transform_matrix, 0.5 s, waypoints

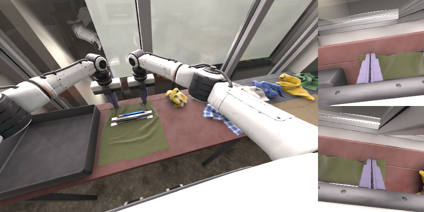R 601 -43 814, 0 -1 -100, 0 -100 1, 2. L 606 123 814, 0 -1 -100, 1 -100 1, 2. Base. Head -14 49. Camera 145 -19 1278, 64 -16 -75, -25 -97 0
right matrix: 1.000 0.003 0.003 0.601 0.003 -1.000 -0.005 -0.043 0.003 0.005 -1.000 0.814; gripper: 0.002
left matrix: 1.000 0.007 0.000 0.606 0.007 -1.000 -0.005 0.123 0.000 0.005 -1.000 0.814; gripper: 0.002
base: 0.000 0.000 0.000
head: -0.248 0.851

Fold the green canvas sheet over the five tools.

right matrix: 0.997 0.004 0.078 0.596 0.003 -1.000 0.003 -0.042 0.078 -0.002 -0.997 0.830; gripper: 0.000
left matrix: 0.997 0.006 0.075 0.600 0.007 -1.000 -0.006 0.122 0.075 0.007 -0.997 0.831; gripper: 0.000
